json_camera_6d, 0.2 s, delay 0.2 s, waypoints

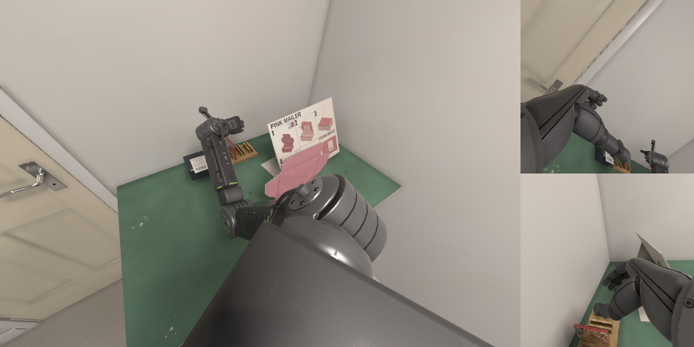R -125 -211 745, -26 -13 96, 90 -40 19, 32, tips 13 17 104, 17 62 105, 3 62 105, -10 62 102, -23 64 92. L -486 49 270, 65 -54 53, 76 52 -40, 81, tips 13 10 103, 18 -89 104, 3 -89 105, -11 -90 102, -24 -88 86. Base. Head -58 47. Camera 650, 0 -68 -74
{"right": {"position": [-0.125, -0.211, 0.745], "rotation": [-0.358, -0.907, -0.221, 0.897, -0.400, 0.187], "gripper": 0.032, "thumb": [0.013, 0.017, 0.104], "index": [0.017, 0.062, 0.105], "middle": [0.003, 0.062, 0.105], "ring": [-0.010, 0.062, 0.102], "little": [-0.023, 0.064, 0.092]}, "left": {"position": [-0.486, 0.049, 0.270], "rotation": [0.060, -0.663, -0.746, 0.759, 0.516, -0.397], "gripper": 0.081, "thumb": [0.013, 0.010, 0.103], "index": [0.018, -0.089, 0.104], "middle": [0.003, -0.089, 0.105], "ring": [-0.011, -0.090, 0.102], "little": [-0.024, -0.088, 0.086]}, "base": [0.000, 0.000, 0.000], "head": [-1.020, 0.827]}

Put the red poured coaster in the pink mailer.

{"right": {"position": [-0.148, -0.182, 0.852], "rotation": [-0.468, -0.880, -0.075, 0.814, -0.463, 0.350], "gripper": 0.032, "thumb": [0.013, 0.017, 0.104], "index": [0.017, 0.062, 0.105], "middle": [0.003, 0.062, 0.105], "ring": [-0.010, 0.062, 0.102], "little": [-0.023, 0.064, 0.092]}, "left": {"position": [-0.485, 0.048, 0.270], "rotation": [0.060, -0.662, -0.747, 0.759, 0.517, -0.397], "gripper": 0.081, "thumb": [0.013, 0.010, 0.103], "index": [0.018, -0.089, 0.104], "middle": [0.003, -0.089, 0.105], "ring": [-0.011, -0.090, 0.102], "little": [-0.024, -0.088, 0.086]}, "base": [0.000, 0.000, 0.000], "head": [-1.020, 0.827]}
